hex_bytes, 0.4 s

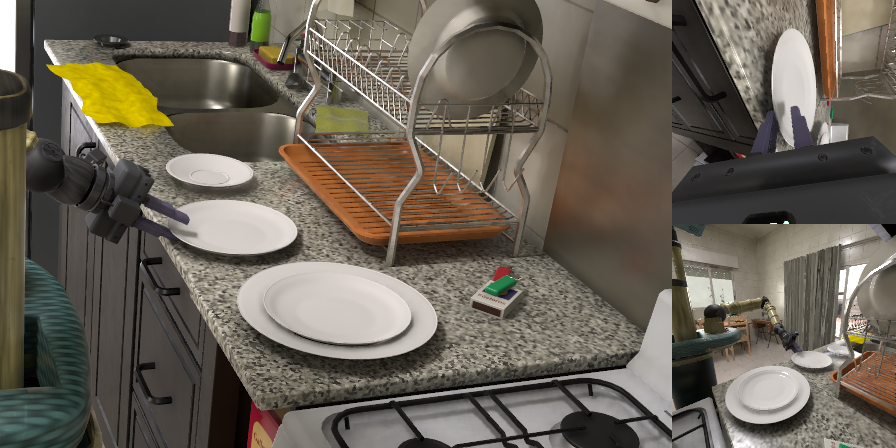R -157 697 1538, 84 45 31, 42 -89 15, 20. Camera 719, 5 40 92, 99 -12 0

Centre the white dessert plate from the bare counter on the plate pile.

8068028017F87FE7FBFFA
